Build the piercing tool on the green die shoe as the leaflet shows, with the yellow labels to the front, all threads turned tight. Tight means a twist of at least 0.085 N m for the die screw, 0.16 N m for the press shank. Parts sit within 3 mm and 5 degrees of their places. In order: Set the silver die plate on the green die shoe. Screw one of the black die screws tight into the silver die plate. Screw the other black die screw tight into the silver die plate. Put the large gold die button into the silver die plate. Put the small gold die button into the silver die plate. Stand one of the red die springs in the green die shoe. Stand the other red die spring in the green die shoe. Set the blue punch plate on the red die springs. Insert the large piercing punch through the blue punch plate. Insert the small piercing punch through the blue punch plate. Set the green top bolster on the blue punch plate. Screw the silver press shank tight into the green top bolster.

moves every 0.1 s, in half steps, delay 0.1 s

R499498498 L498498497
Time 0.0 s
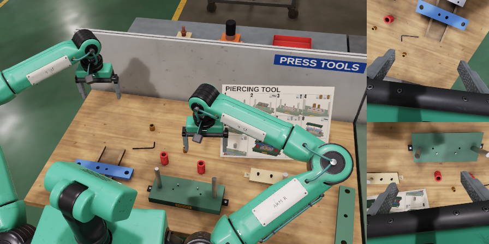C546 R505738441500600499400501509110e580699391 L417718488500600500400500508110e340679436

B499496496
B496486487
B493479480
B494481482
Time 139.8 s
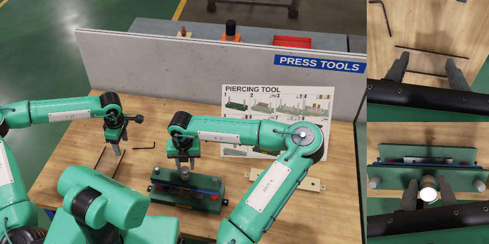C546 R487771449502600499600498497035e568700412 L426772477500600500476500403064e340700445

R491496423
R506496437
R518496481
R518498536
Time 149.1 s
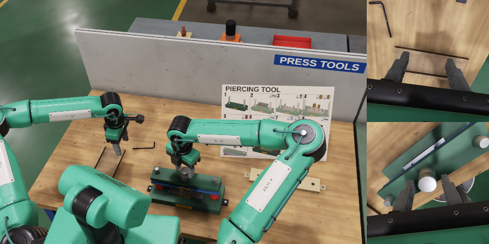C546 R487771443501600500577499436046e569696409 L426772476500600500476500403064e340700445

R500496497500500500506
R500472497
R504444499500500500511e500478484
R520424502e508472471
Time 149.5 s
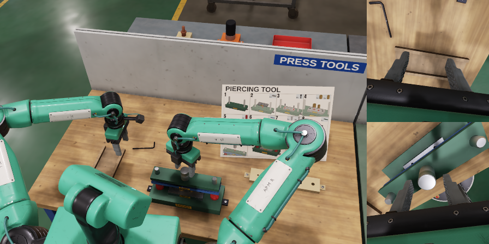C546 R488763443501600499577499436063e570694407 L426772477500600500476500403064e340700445

R542418505500500500507
R573440509
R598464515499500498507
R609480516
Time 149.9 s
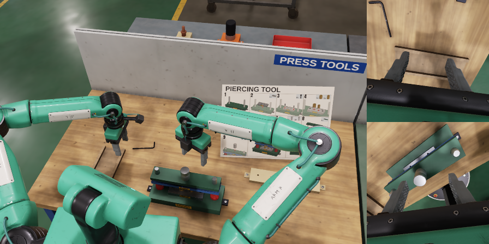C546 R501752445501600499577499436077e579694396 L426772476500600500476500403064e340700445

R601484515502500499503
R579488509e533518458
R552490505
R525494503
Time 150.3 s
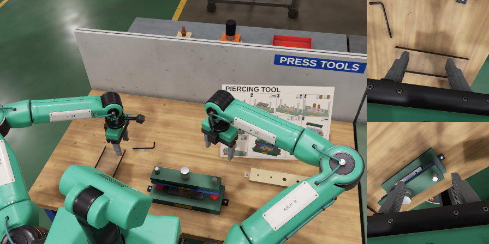C546 R520749448501600500577499436080e587698386 L426772476500600500476500403064e340700445

hold
hold
hold
hold
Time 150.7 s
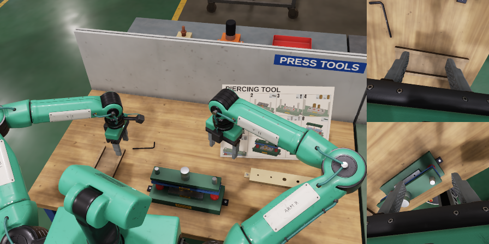C546 R520750448501600500577499436080e587698386 L426772476500600500476500403064e340700445

hold
R498498497
R498496497
hold
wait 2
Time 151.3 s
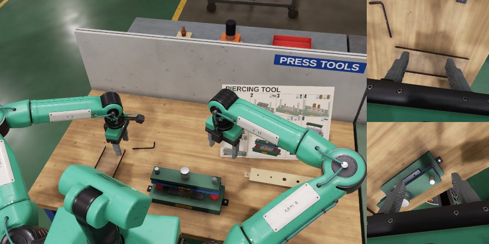C546 R520749448501600500577499436080e587698386 L426772477500600500476500403064e340700445

hold
hold
hold
hold
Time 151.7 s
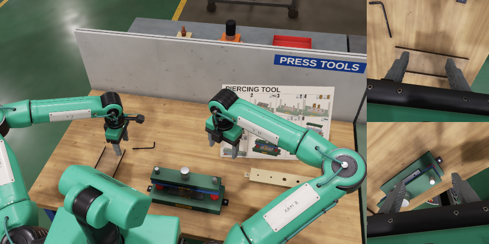C546 R520749448501600500577499436080e587698386 L426772477500600500476500403064e340700445

hold
hold
hold
hold
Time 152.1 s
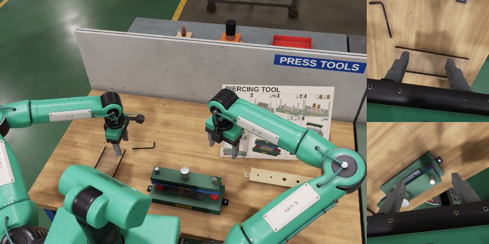C546 R520749448501600500577499436080e587698386 L426772477500600500476500403064e340700445

done
